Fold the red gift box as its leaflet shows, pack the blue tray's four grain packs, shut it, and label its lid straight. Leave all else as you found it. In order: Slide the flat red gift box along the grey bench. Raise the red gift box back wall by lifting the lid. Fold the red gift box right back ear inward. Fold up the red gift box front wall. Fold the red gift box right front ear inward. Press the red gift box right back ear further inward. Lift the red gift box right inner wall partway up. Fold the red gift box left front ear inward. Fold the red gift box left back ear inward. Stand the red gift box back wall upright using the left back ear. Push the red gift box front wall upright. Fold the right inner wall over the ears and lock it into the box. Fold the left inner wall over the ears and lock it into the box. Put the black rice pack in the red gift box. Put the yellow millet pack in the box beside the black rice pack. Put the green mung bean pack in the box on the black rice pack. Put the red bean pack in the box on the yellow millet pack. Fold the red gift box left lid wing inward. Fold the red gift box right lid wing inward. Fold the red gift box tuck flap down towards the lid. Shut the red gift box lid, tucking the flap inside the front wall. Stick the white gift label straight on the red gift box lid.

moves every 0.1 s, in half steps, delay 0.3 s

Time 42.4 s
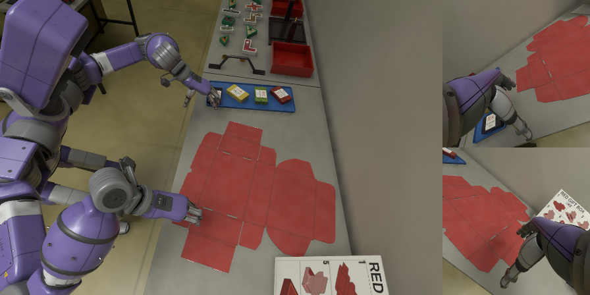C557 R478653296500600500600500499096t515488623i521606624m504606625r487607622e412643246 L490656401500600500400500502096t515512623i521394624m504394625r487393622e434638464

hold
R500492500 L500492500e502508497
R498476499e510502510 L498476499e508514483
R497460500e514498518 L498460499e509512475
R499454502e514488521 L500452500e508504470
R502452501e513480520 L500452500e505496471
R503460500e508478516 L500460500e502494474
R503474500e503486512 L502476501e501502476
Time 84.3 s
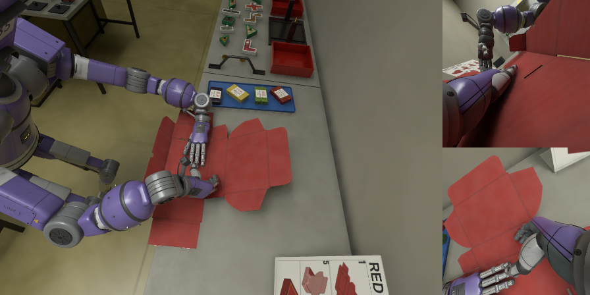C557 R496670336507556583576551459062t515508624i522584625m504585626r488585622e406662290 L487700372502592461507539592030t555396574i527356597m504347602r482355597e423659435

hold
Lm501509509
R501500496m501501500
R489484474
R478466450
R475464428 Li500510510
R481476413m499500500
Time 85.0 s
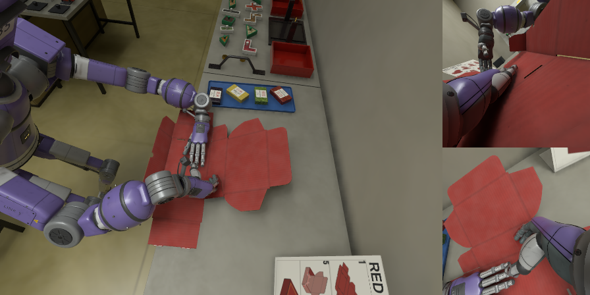C557 R496670336507556583576551459061t515508624i522584625m504585625r488585622e406662290 L487700372502592461507539592030t555396574i527356597m504347602r482355597e423659435

R497498402
R509514403
R509516436
R505508476
hold
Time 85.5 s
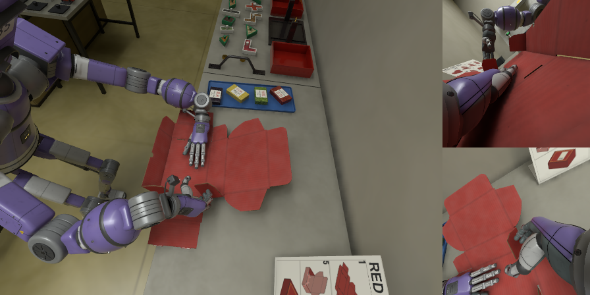C557 R491664317507556583576551459062t515508624i522584625m504586625r488585622e402660280 L487700372502592461507539592030t555396574i527356597m504347602r482355597e423659435

Lm500509510
hold
R498502499498498499500t500498500i499503500m500502500r500503500
R480506493493490490500t500492500i499509500m500507500r500508500
R459510484487482480500t500487500i500512500m500513500r500513500 Li499511509m500510510
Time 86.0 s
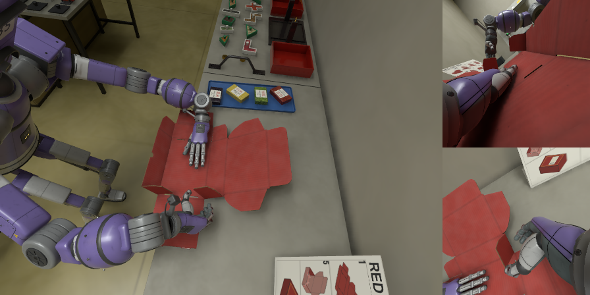C557 R492665309507556583576551459062t515508624i522584625m504586625r488585622e401658277 L487700372502592461507539592030t555396574i527356597m504346602r482355597e423659435

R447514480485476473500t500485500i500516500m500516501r500516500
R449512478484476472500t500487499i500512499m500513500r500510500
R450514479485476473500r500507500 Li500509509m501509508
R450514477485474473500 Li500508509m501508508
R451516475484474475500 Lm501509508
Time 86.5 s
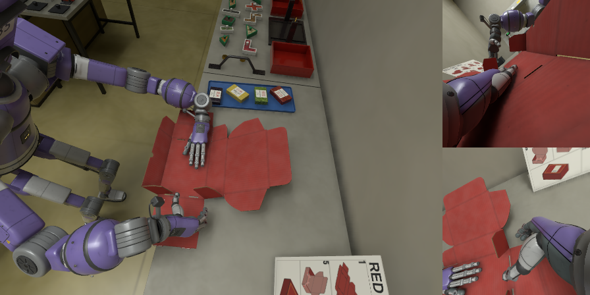C557 R485667306506561579586537465089t515495624i521599625m504599625r488599622e394663272 L487700372502592461508539592029t555396574i526357597m504347602r482355597e423659435

R452518473482474474500 Li500510510m501509509
R452518473485476473500
R454518472485476473500 Li500511511m501510510
R455516470485474473500
R458516470484474475500
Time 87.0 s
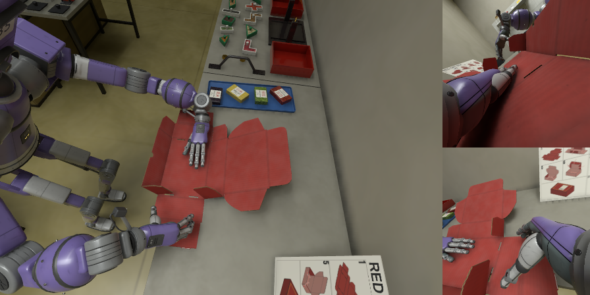C557 R471671300505572570598510482096t515488623i521605624m504606625r488607622e378669264 L487700372502592461508539592030t555396574i527356596m504346601r482355597e423659435

R458518470484476475500
R458518470485476473500 Lm501510510
R460520470485474473500
R462518468482474474500
R463518466482476474500
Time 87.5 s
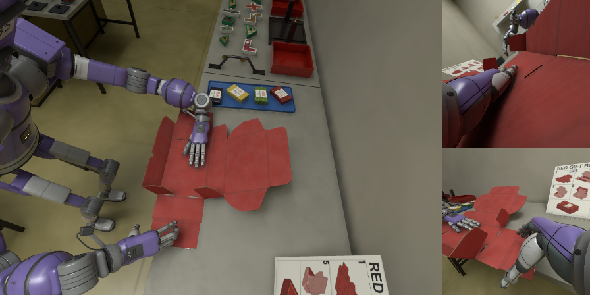C557 R459675291510579560599484505096t515488623i521605624m504606625r488607622e363671259 L487700372502592461507539592030t555396574i527357597m504347602r482355597e423659435

R466518466485476473500
R466518466485474473500 Lm501510511
R466518466482474474500
R467516464482474474500 Lm501510510
R470516464485476473500 Lm501509509
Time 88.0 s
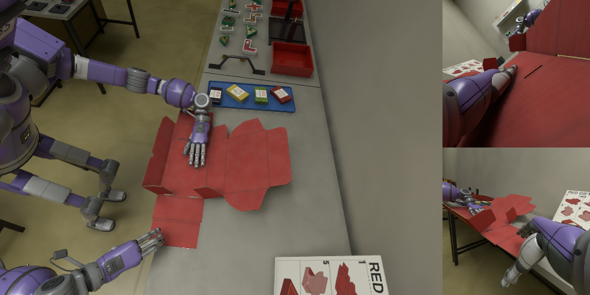C557 R449680283518584551588463530096t515488623i521605624m504606625r488607622e351673259 L487700372502592461507539592030t555396574i527357597m504347602r482355597e423659435

R471514465485476473500
R474518468484476475500 Lm501510510
R483532477486480479500
R493552490489484484500 Li500510510
R505574509493492492500
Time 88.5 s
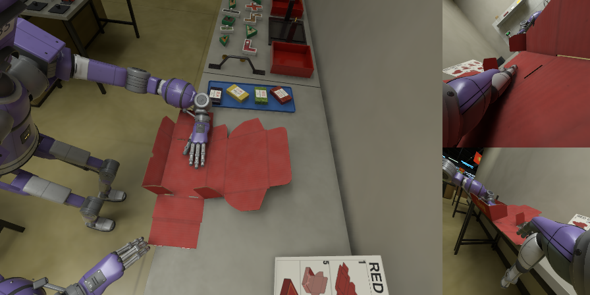C557 R440684273528585544568449554096t515488623i521605624m504606625r488607622e346675260 L487700372502592461507539592030t555396574i527357597m504347602r482355597e423659435

R516584525 Lm501509509
R522570540
R526540542
R518518529
R507504510
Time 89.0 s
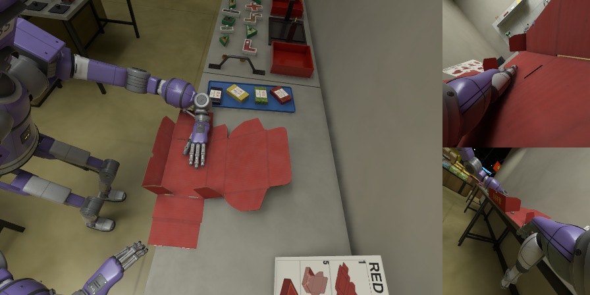C557 R439699272534585541554447565096t515488623i521605624m504606625r488606622e347679265 L487700372502592461507539592030t555396574i527357597m504347602r482355597e423659435

hold
hold
Lm500510509
hold
hold
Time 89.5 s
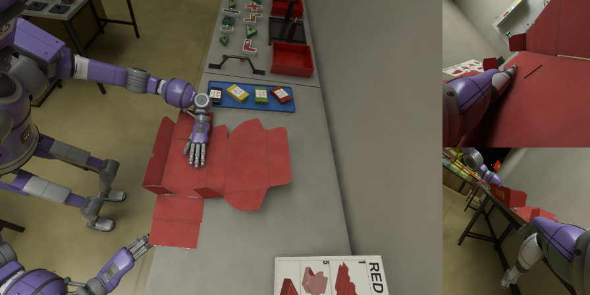C557 R443704278534585541555447565096t515488623i521605624m504606625r488606622e349682268 L487700372502592461507539592030t555396574i527357597m505347602r482355597e423659435

R505484506 Lm501510510
R507466510 Lm501511511
R507448508
R505438504500498500500r500500499
R512428501497496500500 Lm501510510
R517426501497494500500m500501500
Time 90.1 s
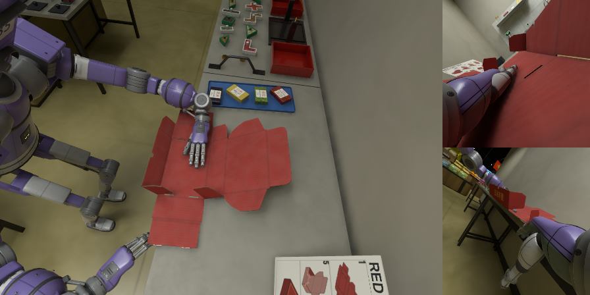C557 R443700280534585541555447565096t515488623i521605624m504606625r488606622e349681267 L487700372502592461507539592030t555396574i527357597m504347602r482355597e423659435

R520426503498494503500
R522426507496492505500
R527424521494488505500m499502500 Lm501510511
R530426533492486507500
R532430547491482505500
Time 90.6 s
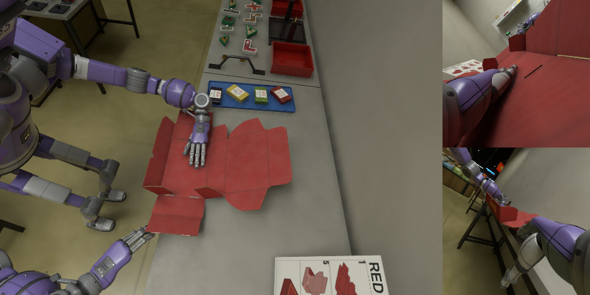C557 R446682280532586540553449568096t515488623i521605624m505605626r488606621e354675261 L487700372502592461507539592030t555396574i526357597m504347602r482355597e423659435

R533432558491478505500m500502499 Lm501510510
R534442571491476505500 Lm501511510
R534452581492476504500m500501499
R531472584496480502500i500502499m500499500 Lm501510510
R528490582502484501500i500503499
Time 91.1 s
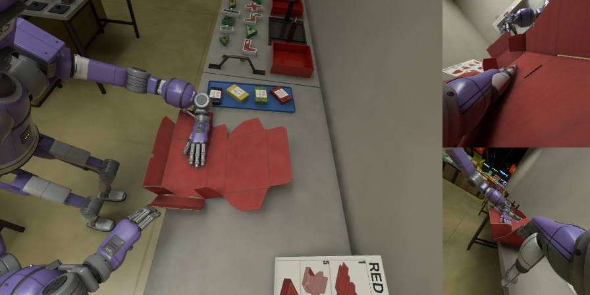C557 R453663290521590537544457579096t515488623i521604625m504606626r488606621e371665258 L487700372502592461507539592030t555396574i526357597m504346602r482355597e423659435

R523504575506488499500 Li501510510
R519512565505492496500i501503499 Lm502510510
R518518559504494498500
R514520551503494500500
R508514529501498498500
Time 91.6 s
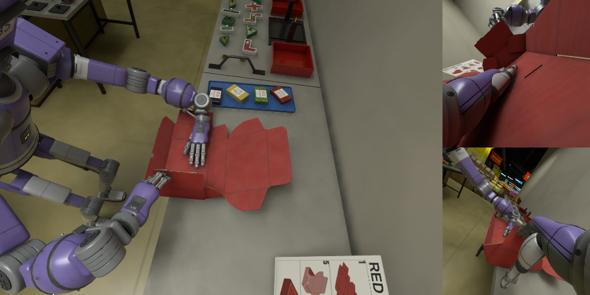C557 R459657311513592538531460586096t515488623i521605624m504606625r488606621e388661266 L487700372502592461507539592030t555396574i527357597m504347602r482355597e423659435

R501506498498504499500i500502499
R489490451493512502500
R480480414489518504500
R478486397488518506500i499499500
R482500395488518506500i499497501
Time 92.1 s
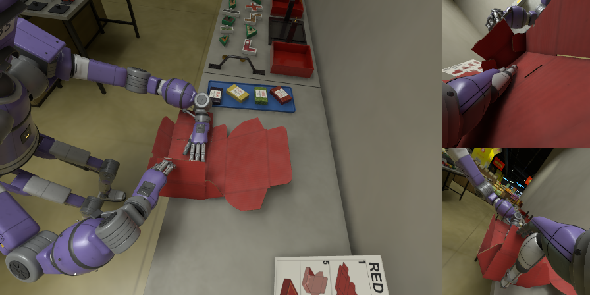C557 R462660321513591540528458587096t515488623i522607624m504606625r488606621e391664270 L487700372502592461507539592030t555396574i527356597m504347602r482355597e423659435

R486518396488514506500i499495502
R489528396488512506500
R496516394484512511500i501500500
R507488402479512511500i501503499
R517448445477508513500
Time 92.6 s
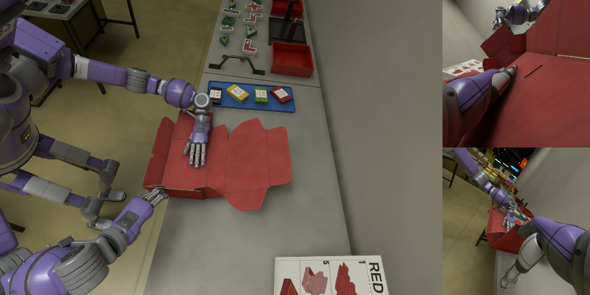C557 R457658295515595528542468585096t515488623i521604624m504606625r488606621e381659259 L487700372502592461507539592030t555396574i527357597m504347602r482355597e423659435

R524420491480508513500t500501500i500501500m500499500r500499500
R530420536483506509500t501500500i500501500m500500501r500501500
R531444564487504507500
R533470588492502504500t500499500
R535488605496500502500
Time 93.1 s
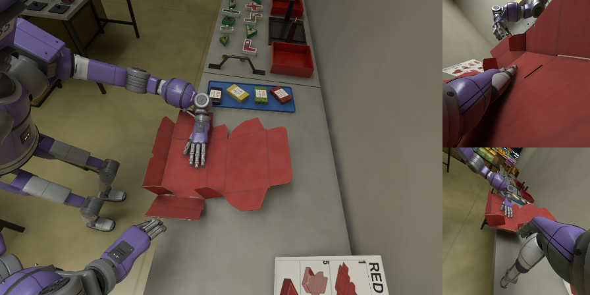C557 R458651276507599512552487584096t515488623i521606624m504606625r488606621e385647255 L487700372502592461507539592030t555396574i527357597m504347602r482355597e423659435

R534498610498500503500m500500499
R536498611
R534500610497500500500 Li500510509
R533500611497500500500 L498518503m501510509
R534498610497500500500 L497498508
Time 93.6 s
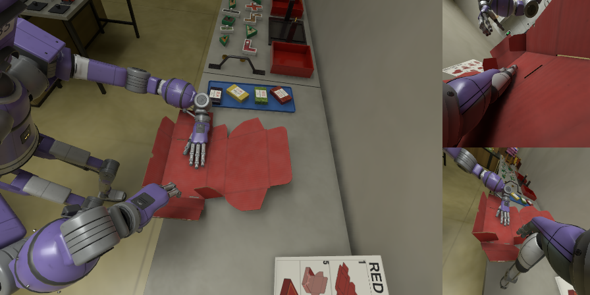C557 R466643299502600504554496584096t515487623i521606624m504606626r488607621e399642265 L487700372502592461507539592030t555396574i527357597m504347602r482355597e423659435

R534500607499500502500 L496476512i500510510
R530512599499500502500 L494454518510498500500i500510509m501510509
R525526582 L494440528504496501500i500506505e494476544
R516552558498500499500 L490444553495494504500i500495496m500496497e485482556
R510578536 L486458580486494505500i500492493m499492493e471492564
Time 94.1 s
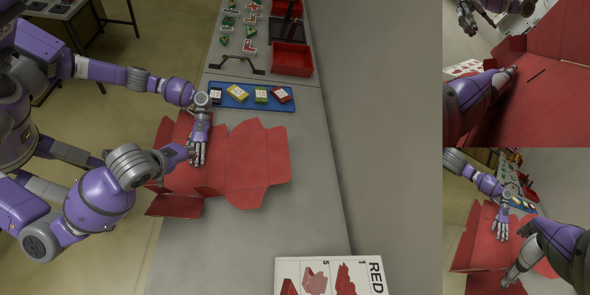C557 R475643328501600501554499584096t515487623i521606624m504606625r488607621e412640281 L487698373502593463507537593024t555396574i527362602m505352607r482355597e423658437

R505598516500500500500 L483470591485492506500i500492492m499492493
R502610504 L485470589485488506500i500494494m499494494
R498616499 L485476569486482509500
R498610499 L488482546487476513500m500498498
R500588500e476536495 L487486527489472517500
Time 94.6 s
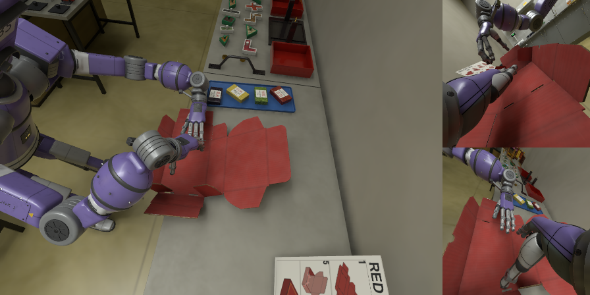C557 R479658342500600500554500584096t515487623i521606624m504606625r488607621e413647289 L484685388502591458501542591026t556396574i527360600m504350606r482355597e417655452

R501560498 L488488519489468517500
R501538498 L488490516491466518500
R500526500 L489490514491466518500
R498518499 L489490514489466517500e457486543
R498518499m500501501 L489490514489464517500
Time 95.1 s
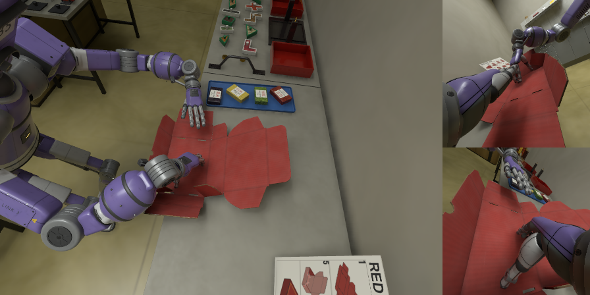C557 R479683341500600500554500584096t515487623i521606624m504606625r488607621e407659288 L480680400502586449476550583030t555396574i527356597m504346602r482355597e406655464

Rt500501500m500501502 L489490514491466518500
L490490513491466518500
L491492515489466517500
L491492515489466517500
Rt500502501 L489490514491466518500
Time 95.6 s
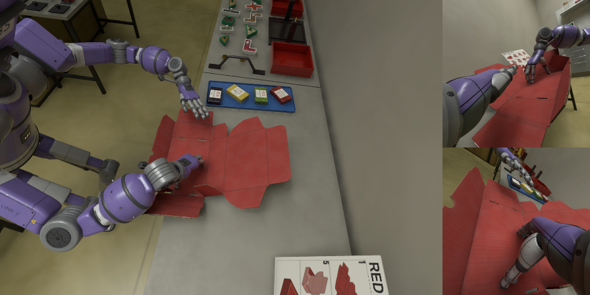C557 R479684342502600502554497584096t515487623i521606624m504606624r488607621e406660287 L477677403506582443443550565030t555396574i527356597m504346602r482355597e395652475

L490490513491466518500
Rt501502501 L490490513492468517500
L492490514492470517500
L493492512492474514500
Rt501502500 L493494510492476514500
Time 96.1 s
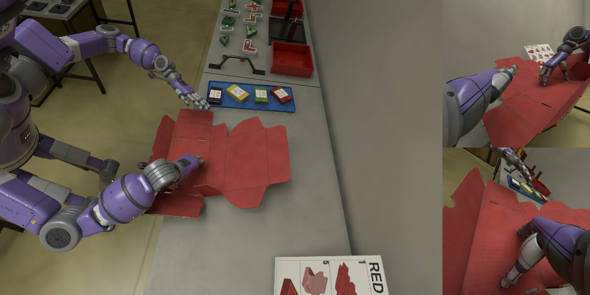C557 R479684341503600502554497584096t515487623i521606624m504606625r488607621e406660287 L474674407512578439419543539030t555396574i527356597m504346602r482355597e386642483

Rm500502501 L494494508493478512500
Rt500502501 L494494508493478512500
L494494508493476512500
Rt500503501m499502502 L493494510493476512500
L494492511493472515500
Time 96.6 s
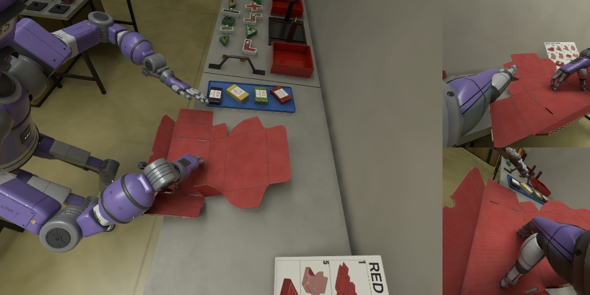C557 R479684341503600502554497584096t515487622i521606624m504606625r488607621e406660287 L472671410517576437407534516030t555396574i527356597m504346602r482355597e381632487

R499518502m499502501 L493490512492468517500
L492488514489466517500
Rt501503500 L492490514491468515500
L496494509494480511500
Rt501504501m499503500
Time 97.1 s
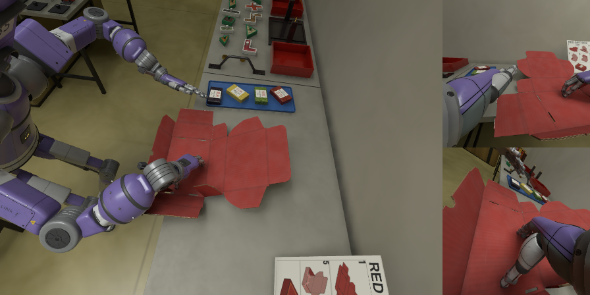C557 R479684341503600502554497584096t515488623i521606624m504606626r488607621e406660287 L469669412523574437403523491030t555396574i527356597m504346602r482355597e378629488

Rt501505501 L503502500499498502500
L503502500
Rt501504501
hold
hold
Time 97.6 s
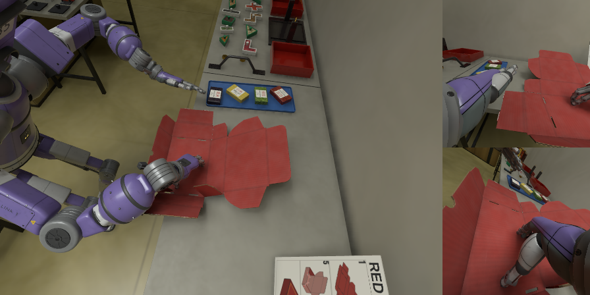C557 R479684341503600502554497584096t515489623i521606624m504606626r488607621e406660287 L468667414527573437404515475030t555396574i527356597m504346602r482355597e376627489

L504504501
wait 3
Rm500503500 L503502500
Lt502501501i500502502
Lt517517510i498509509m500506505r500502502
Lt522545528i497517516m500520515r502510510
Lt503572542i495530522m500532518r503520517
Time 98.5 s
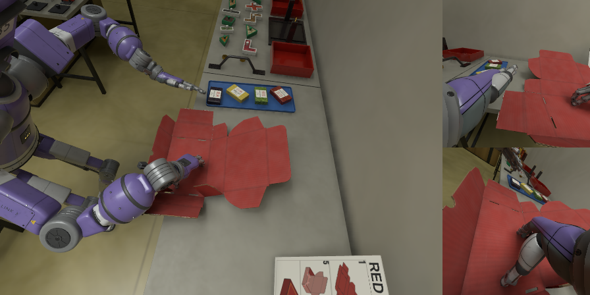C557 R479684341502600502554497584096t515490623i521606624m504606625r488607621e406660287 L468668414527573437404514475030t556396574i527356597m504346602r482355597e377627489

Lt461587540i496523516m500530515r504529519
Lt441573522i498514508m500523509r503519511
Li499510504m500515504r502516507
Rm499502500 Lt478519497r501509503
Rt500503500 Lt492507498m500504500
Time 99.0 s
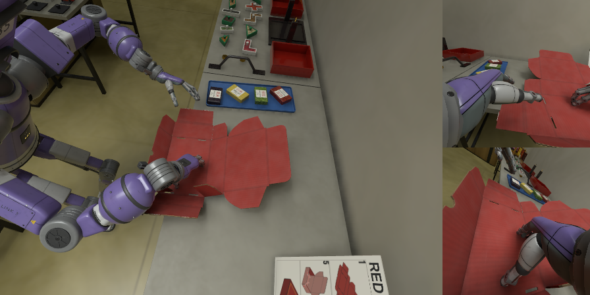C557 R479684341502600502554497584096t516490623i521606624m504607625r488607621e406660287 L468668414527573437404514475084t551482624i521386621m504382623r486381617e377628489

hold
Rt500503501
hold
hold
Rm500502501
hold
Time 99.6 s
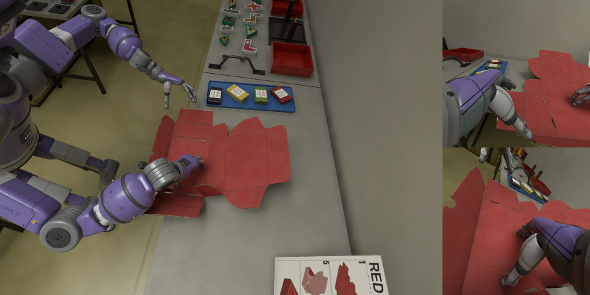C557 R479684341502600501554498584096t515489622i521606624m504607625r488607621e406660287 L468668414527573437404514475096t516512623i521399626m504393625r487393621e377628489

hold
L499506502t499498501i500498500m500503500r500503500
L479526504497498498500
R500520500 L460548500495496496500t500496501i500501500r500503500
R500522500t500503500m500503501 L454550475494496498500r500503500
L469536451494498498500t500490502i500506501m500504500r500506500
R499524502 L503512444t500495500i500503500m500505500
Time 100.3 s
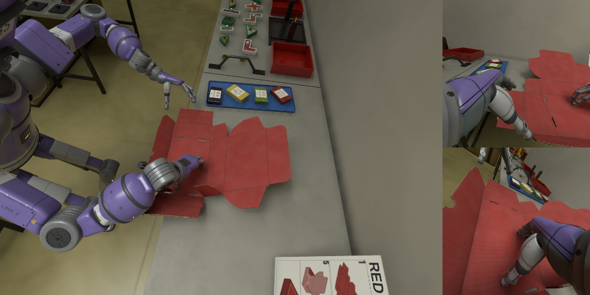C557 R479684341502600502554497584096t515489623i521606624m504606625r488607621e406660287 L467669415528572437405515474096t515511623i521397625m504396625r487395621e376626489

R499524502t500503501m499502501 L535492448500504500500t500497500i500504500m500505500r500506500e543558480
L558478457500510500500i500503499m500505500
Rt500504501 L568472461500516500500t500501500i501500500m500501500r500504500
L565476449499522502500t501490502i500505501m500503500
L555482431500530500500t502482503i500509502m500504500
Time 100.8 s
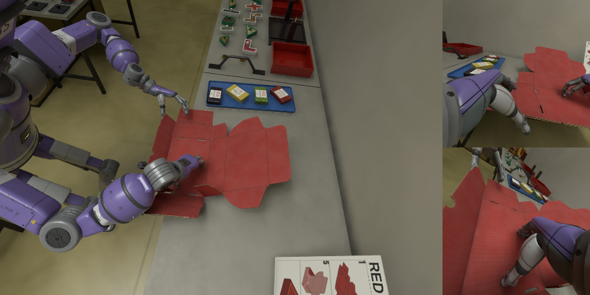C557 R479684341503600502554497584096t515489622i521606624m504606625r488607621e406660287 L463676404530570435405516473086t515503625i521403626m504401625r487403621e380635487

L536494417500534500500t503472502i499514501m500507500
L517504415500534500500t503476499i500512500m500507500r500502500
Rm499503501 L496514424500528500500t503482498i500509499m500506500r500503500
L479522439500520500500t502488496i500508498m500507499r500504500
L467528447500516500500t500515498i500499499m500508500r500511500e512514484
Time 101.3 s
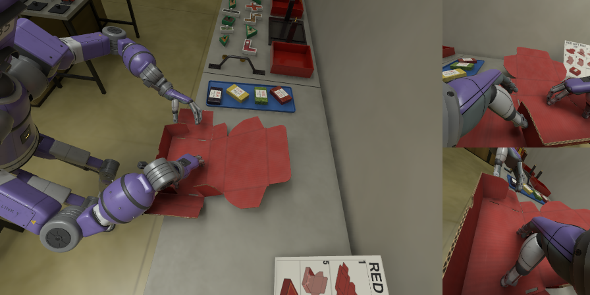C557 R479684341503600502554497584096t515489623i521606624m504606625r488607621e406661287 L476670388515570430401515495063t513489627i521414627m504407625r488406621e396644478

L465528453500514500500t499527498i501491499m499500500r500504500
L479518471500508500500t499532498i501488500m500495501r500499500
L493510490t499524497i500492500
Lt500515497m500497500
Lt500508499
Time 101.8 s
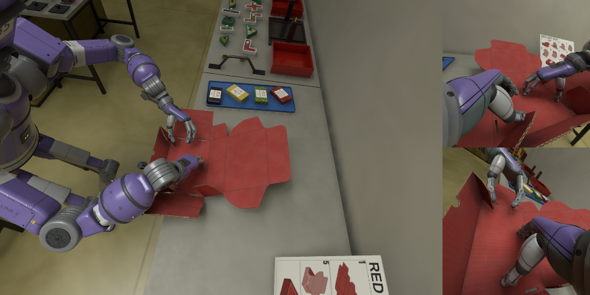C557 R479684341503600502554497584096t515489623i521606624m504606626r488607621e406660287 L470675371501570428402516515050t515483624i521420625m504417625r488416621e403648471

hold
Lt499503500
Lt500498500
Rm500504500 Lt500497500
Lt499497500
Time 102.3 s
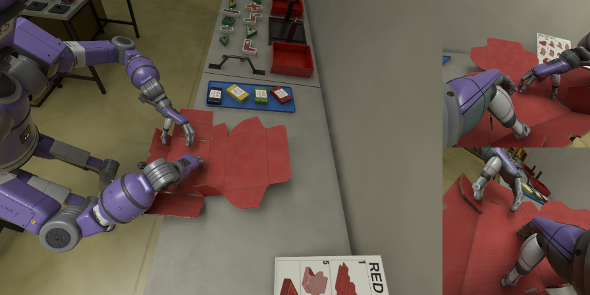C557 R479684341503600502554497584096t515489623i521606624m504606626r488607621e406660287 L469676370500570428402516515078t515505622i521412625m504412625r488412621e403649471

Lt499498500
Lt499499500
L506500505t499499500
L528484529500496500500t499498500
L548470559500490500500
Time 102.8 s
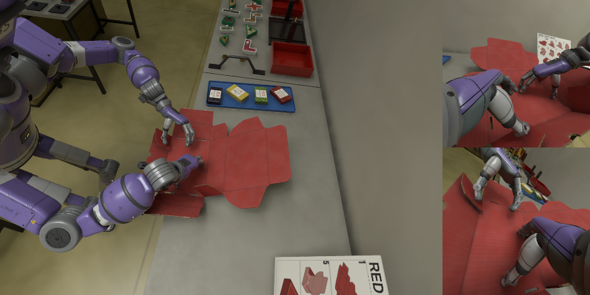C557 R479684341503600502554497584096t515489623i521606624m504606625r488607621e406660287 L468676370500570428402516515074t515501622i521412625m504412625r488412621e403649471

L544472581500486500500t500497501
L528482595499482502500t500497502
Rm499503500 L513496595499482504500t501497501
L510502586498482509500t501498501
L528500569498484519500
